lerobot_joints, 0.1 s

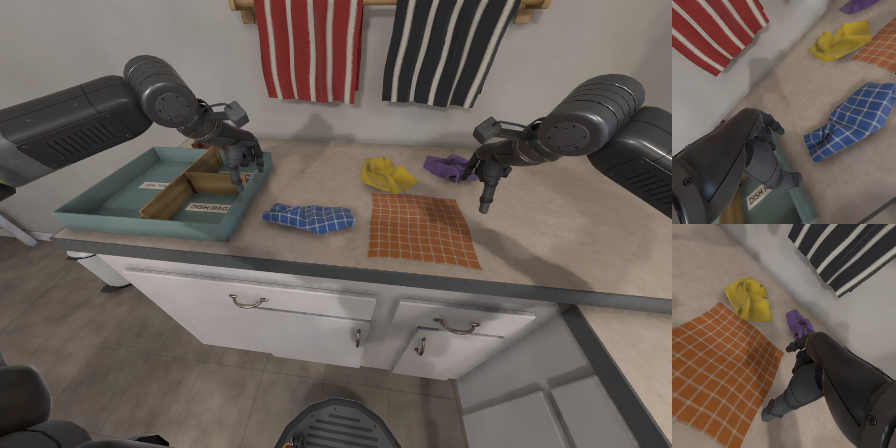R joints 95 52 -72 104 67 -82 46, 535 -231 138, 5 0 -100, 100 8 5, 68, tips 15 -10 124, 16 103 125, 6 43 74, -10 40 67, -22 39 60. L joints 116 60 -97 104 84 -70 37, 513 273 146, 0 -1 -100, -99 16 0, 46, tips 15 -5 125, 15 -88 126, 7 -43 74, -10 -40 66, -22 -39 59. Torso joints 299. Base. Head 8 42. Camera 93 12 427, 71 10 -69, 14 -99 -1
{"right_j1.pos": 94.5, "right_j2.pos": 52.3, "right_j3.pos": -71.8, "right_j4.pos": 104.2, "right_j5.pos": 67.4, "right_j6.pos": -81.9, "right_j7.pos": 45.9, "right_grip.pos": 70, "right_thumb_x.pos": 15.1, "right_thumb_y.pos": -9.6, "right_thumb_z.pos": 123.8, "right_index_x.pos": 15.6, "right_index_y.pos": 102.7, "right_index_z.pos": 124.5, "right_middle_x.pos": 6.0, "right_middle_y.pos": 43.2, "right_middle_z.pos": 74.2, "right_ring_x.pos": -10.1, "right_ring_y.pos": 39.6, "right_ring_z.pos": 67.0, "right_little_x.pos": -21.6, "right_little_y.pos": 38.6, "right_little_z.pos": 59.9, "left_j1.pos": 116.0, "left_j2.pos": 60.4, "left_j3.pos": -97.3, "left_j4.pos": 103.8, "left_j5.pos": 83.6, "left_j6.pos": -69.9, "left_j7.pos": 36.8, "left_grip.pos": 48, "left_thumb_x.pos": 15.1, "left_thumb_y.pos": -4.7, "left_thumb_z.pos": 124.9, "left_index_x.pos": 15.2, "left_index_y.pos": -88.1, "left_index_z.pos": 125.8, "left_middle_x.pos": 6.6, "left_middle_y.pos": -43.1, "left_middle_z.pos": 73.7, "left_ring_x.pos": -9.7, "left_ring_y.pos": -40.0, "left_ring_z.pos": 65.7, "left_little_x.pos": -21.6, "left_little_y.pos": -39.1, "left_little_z.pos": 58.9, "t1.pos": 298.6, "forward.pos": 0.0, "left.pos": 0.0, "turn_left.pos": 0.0, "pan.pos": 8.0, "tilt.pos": 41.9}

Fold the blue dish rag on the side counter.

{"right_j1.pos": 94.7, "right_j2.pos": 48.7, "right_j3.pos": -72.0, "right_j4.pos": 102.7, "right_j5.pos": 67.0, "right_j6.pos": -82.6, "right_j7.pos": 46.8, "right_grip.pos": 63, "right_thumb_x.pos": 15.2, "right_thumb_y.pos": -6.1, "right_thumb_z.pos": 124.5, "right_index_x.pos": 15.6, "right_index_y.pos": 97.1, "right_index_z.pos": 126.0, "right_middle_x.pos": 6.0, "right_middle_y.pos": 43.1, "right_middle_z.pos": 75.0, "right_ring_x.pos": -10.1, "right_ring_y.pos": 40.6, "right_ring_z.pos": 66.1, "right_little_x.pos": -20.6, "right_little_y.pos": 38.6, "right_little_z.pos": 59.5, "left_j1.pos": 115.8, "left_j2.pos": 60.1, "left_j3.pos": -97.2, "left_j4.pos": 103.5, "left_j5.pos": 83.8, "left_j6.pos": -69.6, "left_j7.pos": 36.3, "left_grip.pos": 45, "left_thumb_x.pos": 15.1, "left_thumb_y.pos": -5.3, "left_thumb_z.pos": 124.9, "left_index_x.pos": 15.2, "left_index_y.pos": -87.4, "left_index_z.pos": 125.8, "left_middle_x.pos": 6.6, "left_middle_y.pos": -43.1, "left_middle_z.pos": 74.7, "left_ring_x.pos": -9.7, "left_ring_y.pos": -40.0, "left_ring_z.pos": 66.5, "left_little_x.pos": -21.6, "left_little_y.pos": -39.1, "left_little_z.pos": 59.9, "t1.pos": 298.6, "forward.pos": 0.0, "left.pos": 0.0, "turn_left.pos": 0.0, "pan.pos": 8.0, "tilt.pos": 41.9}
